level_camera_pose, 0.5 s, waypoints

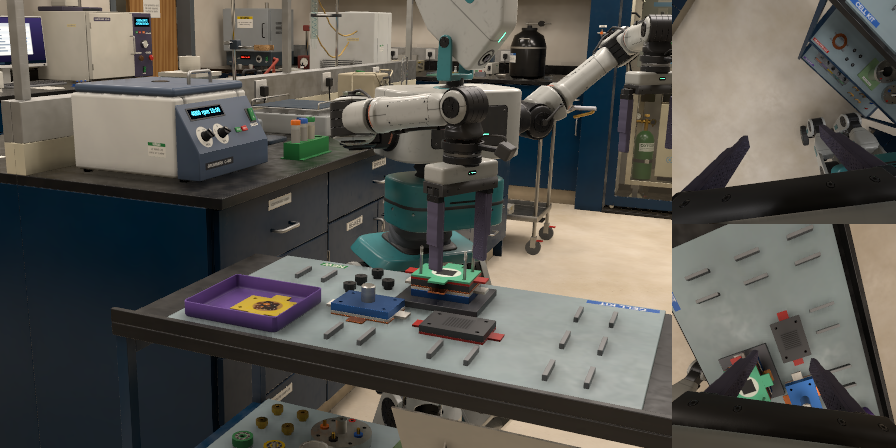R 212 387 1327, 1 100 1, -80 2 -60, 94. L 715 265 1842, 0 100 0, -92 0 -40, 128. Base. Camera 521, 0 24 97, 100 -1 0
R553597582501600501420502440094 L679566711500600500408500460128 B500500500

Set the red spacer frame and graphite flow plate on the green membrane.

R553617576500600500455500411094
